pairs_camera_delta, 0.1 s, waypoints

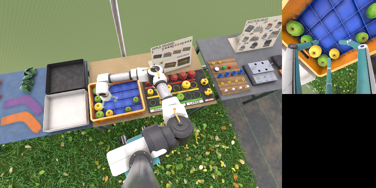R -275 62 1159, -8 32 95, 59 78 -21, 82, tips 0 -48 200, 41 24 200, -41 24 200. Base. Camera 1253, 0 -36 -93

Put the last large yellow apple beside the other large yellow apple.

position x=-63 y=+15 z=-6 rotation rx=+0.4 ry=+0.1 rz=-0.5 grip=+1 thumb thumb_x=+0 thumb_y=+0 thumb_z=+0 index index_x=+0 index_y=+0 index_z=+0 middle middle_x=+0 middle_y=+0 middle_z=+0 | base forward=+0 left=+0 turn_left=+0.0
